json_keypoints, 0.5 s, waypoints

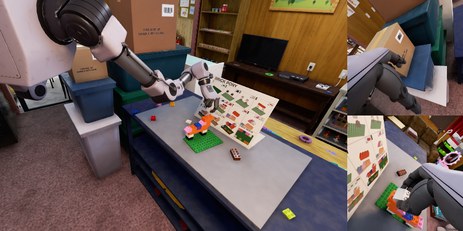R 440 -599 180, 0 0 -100, -71 -71 0, 25, tips 16 26 124, 22 66 125, 5 66 125, -12 43 56, -28 40 51. L 470 275 352, 0 0 -100, -100 0 0, 96, tips 15 12 123, 26 -105 124, 5 -106 125, -16 -106 122, -40 -102 103. Base. Camera -405 -526 642, 84 13 -53, 18 -98 5
{"right": {"points": [439.7, -599.1, 300.5, 456.3, -582.8, 180.6, 424.3, -614.7, 180.4], "thumb": [15.8, 25.7, 124.0], "index": [22.2, 66.1, 125.4], "middle": [5.0, 65.7, 125.0], "ring": [-11.8, 42.6, 55.7], "little": [-27.8, 40.2, 50.6]}, "left": {"points": [469.8, 274.8, 472.3, 411.9, 274.7, 352.3, 527.9, 274.7, 352.4], "thumb": [15.0, 12.0, 123.1], "index": [25.9, -105.4, 124.4], "middle": [5.0, -106.2, 125.3], "ring": [-16.1, -106.3, 121.7], "little": [-39.7, -102.0, 103.2]}, "base": [0.0, 0.0, 0.000]}

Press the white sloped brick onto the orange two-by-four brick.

{"right": {"points": [436.2, -603.8, 282.9, 448.4, -593.4, 163.0, 424.8, -613.4, 162.9], "thumb": [19.5, 60.5, 109.4], "index": [20.2, 47.2, 119.0], "middle": [5.0, 48.3, 117.9], "ring": [-11.6, 42.7, 55.7], "little": [-27.6, 40.3, 50.5]}, "left": {"points": [469.9, 274.8, 471.9, 412.0, 274.8, 351.9, 528.0, 274.8, 352.0]}}
